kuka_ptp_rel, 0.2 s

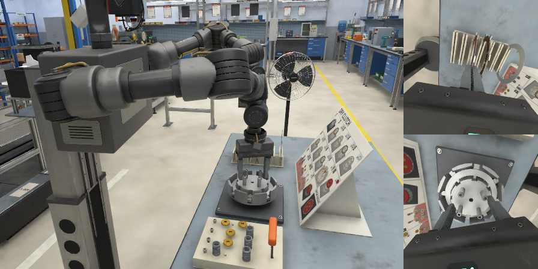R joints 98 -2 -111 84 -69 11 70, 517 -2 104, -1 0 -100, -96 -28 1, 74. L joints 112 42 -120 107 -71 11 57, 511 326 170, 0 0 -100, 100 -9 0, 3. Torso joints 816. Base. Camera 493 -869 575, -15 92 -36, 99 15 -2

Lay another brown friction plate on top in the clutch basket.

R: PTP_REL {A1 2.41, A2 3.66, A3 3.19, A4 2.37, A5 1.74, A6 3.21, A7 -0.26}
L: PTP_REL {A1 3.90, A2 -2.65, A3 0.44, A4 0.78, A5 -0.93, A6 3.94, A7 3.04}
L: GRIP(0.4)
